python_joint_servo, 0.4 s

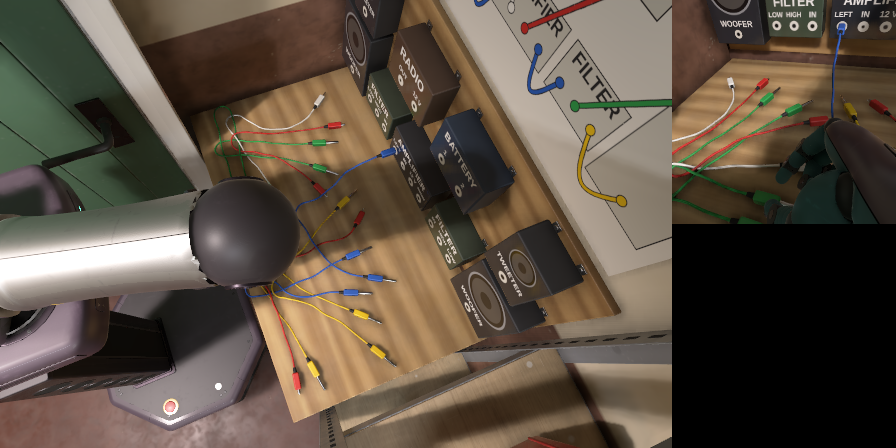R joints 19 75 10 126 -39 -60 28, 392 121 53, 1 64 -76, 100 -2 0, 8, tips 15 30 124, 16 62 124, 6 43 74, -10 40 65, -21 39 59. Torso joints 840. Base. Camera 404 -233 892, 15 27 -95, 92 -38 4
arm.servo_j([0.325, 1.313, 0.170, 2.200, -0.682, -1.046, 0.492])
arm.gripper.move(0.008)
arm.move_thumb(0.015, 0.030, 0.124)
arm.move_index(0.016, 0.062, 0.124)
arm.move_middle(0.006, 0.043, 0.074)
arm.move_ring(-0.010, 0.040, 0.065)
arm.move_little(-0.021, 0.039, 0.059)
torso.move(0.840)
base.move(0.000, 0.000, 0.000)

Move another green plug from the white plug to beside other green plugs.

arm.servo_j([0.264, 1.425, 0.202, 2.101, -0.615, -1.051, 0.462])
arm.gripper.move(0.000)
arm.move_thumb(0.016, 0.036, 0.123)
arm.move_index(0.016, 0.058, 0.123)
arm.move_middle(0.006, 0.043, 0.072)
arm.move_little(-0.021, 0.039, 0.058)
